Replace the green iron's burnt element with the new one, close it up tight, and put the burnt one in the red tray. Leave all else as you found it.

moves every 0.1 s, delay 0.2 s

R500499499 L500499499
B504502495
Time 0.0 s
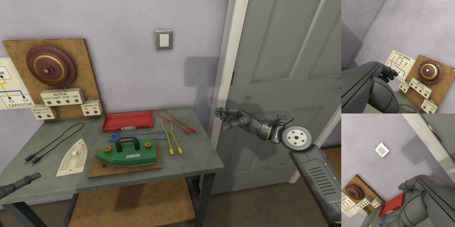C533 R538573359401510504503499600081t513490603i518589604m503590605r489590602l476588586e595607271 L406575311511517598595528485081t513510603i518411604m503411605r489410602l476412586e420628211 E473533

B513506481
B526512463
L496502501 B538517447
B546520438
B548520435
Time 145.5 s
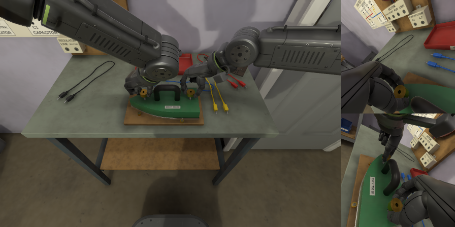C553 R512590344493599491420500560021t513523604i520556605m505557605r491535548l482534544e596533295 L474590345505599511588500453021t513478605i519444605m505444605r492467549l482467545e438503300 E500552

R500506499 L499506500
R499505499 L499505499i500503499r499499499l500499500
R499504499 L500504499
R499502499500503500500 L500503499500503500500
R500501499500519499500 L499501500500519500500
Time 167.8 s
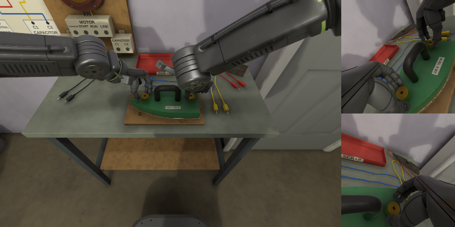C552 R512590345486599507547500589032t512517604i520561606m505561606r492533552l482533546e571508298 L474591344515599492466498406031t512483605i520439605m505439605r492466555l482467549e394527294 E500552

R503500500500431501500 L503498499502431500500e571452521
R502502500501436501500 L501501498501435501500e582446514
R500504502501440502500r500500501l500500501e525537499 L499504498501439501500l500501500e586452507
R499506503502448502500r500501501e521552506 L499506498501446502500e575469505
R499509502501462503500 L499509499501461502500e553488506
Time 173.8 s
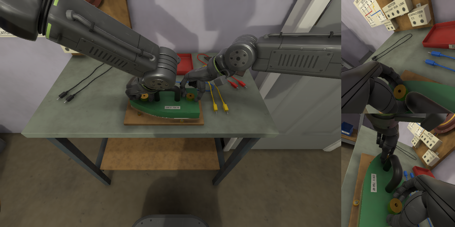C553 R512594345490599487420500559031t512517604i520560606m505561605r492534555l482533550e596535296 L474594344508598515588500453031t513482604i520439605m505439605r492466555l482467550e434508303 E500552

R499499499500505500500t500504500i500495500m500495500 L499499499500506500500t500496500i500505500m500504500
R500499499500512500500t500501500i500498500m500496500 L499500499500513500500t500496500i500505500m500504500
R500499498500521500500t501507498i499495498m500497498 L499500500500521499500t500496500i500499500m500504500
R500500497500534499500t502516495i499491497m500494497r500500498l500500498e498488498 L499500500500534499500t500493498i499503499m500503499r500500499
R500500497500545499500t503522493i498488496m500491496e497498502 L499500500500545499500t501485495i499507497m500506497r500500498l501500498e457505491
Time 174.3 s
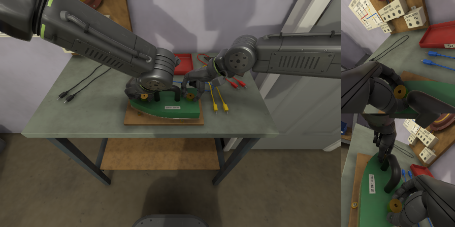C553 R512594345488599487425500566022t512521605i520555606m505556606r492534555l482533550e596533296 L474594345509599514583500445022t513478605i520444606m505443605r492466555l482467550e433508302 E500552

R500499498500556500500m499490496r500500497 L499500499500555500500t500487496i499507498r500500497e435524492
R500499499501565500500t506519494i497487496m499487495l501500498 L499499499500565500500e421539488
R500499499501571500500r500500498e461489523 L499499500500570500500t496486496i499506499m500507498r500500498l501500498e420546483
R499499498502572500500t508518494r500500498l501500498e441470525 L498499500501572499500t494485495i499508498m500509497r500500498
R500498498502570500500t511519494r500500498l500500498e426454519 L498499500501569499500t492484494i499509497m500510496r500500498l500500498
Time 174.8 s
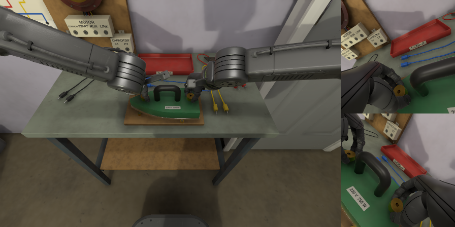C553 R512594344484599496487502599018t508524603i521554605m505556605r492534552l483533547e593531297 L475594345517599503526498403018t519475604i520445605m505443604r492466553l483467548e413513299 E500552

R499498498502564499500t514519494m500490496r500500498e419448511 L498499500501563498500t492484494r500500498l500500498e476513487
R499498498501559499500t517519494r500500498l500500498e419453503 L499498501501557498500t490485494m501510496r500500498l500500498e480529496
R497498498501552499500t518518494i498487495e426463498 L498498502501551497500t489487495m500511497r500500498e482544503
R495498500501537499500t510518495i498487496m499493498r499501498e447476496 L496498503501536497500t489487495m500513496r500499498l500499498
L495498503t496486495i499505499m500510497
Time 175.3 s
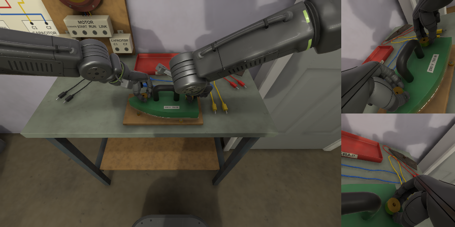C552 R512594344488599512572500569011t504528602i520554605m505549603r492533549l482533545e565515304 L474594344511599488438498421010t520470602i519450603m505444604r492467550l483467545e395523294 E500552

Rt510512497i498489497m500496499l500501499
Rt511506499i498491498m500499500r500501499
Rt512503500i498493498m501500500 Lm499510496r499499499l500499499
Rt512501501i499494498m500501500r500501500l500501499 Lt492489496m499510497
R496499502499500501500t512500502i499495499m500501501r500501500l500501500 Lt491491497i500505499m500509498
